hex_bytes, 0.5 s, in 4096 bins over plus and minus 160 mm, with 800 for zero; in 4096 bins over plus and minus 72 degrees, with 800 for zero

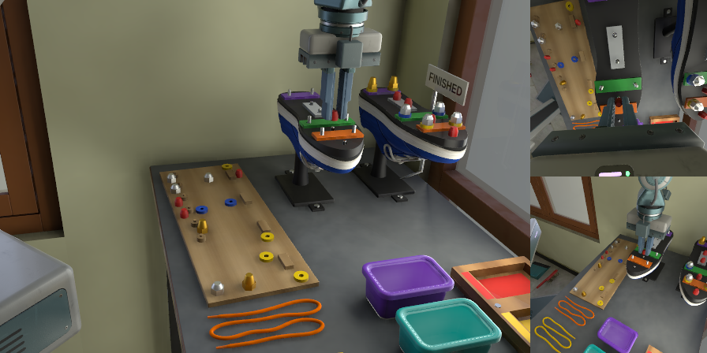R 115 268 778, 1 100 0, 97 0 26, 13. Base. Camera 1229, 1 44 90, 100 -3 0

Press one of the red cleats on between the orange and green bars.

80480389F800800800FFF800800800
